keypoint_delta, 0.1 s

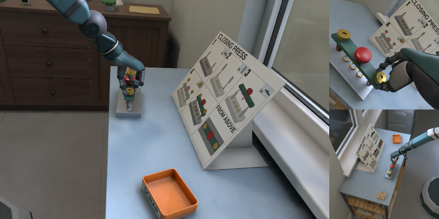R -69 405 781, 0 100 0, 96 0 29, 9, tips 3 28 124, 27 59 126, 7 44 71. Camera 502, 5 51 86, 99 -10 0

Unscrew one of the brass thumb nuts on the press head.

R500501500509500502492500498t496502500i504498499m500500500
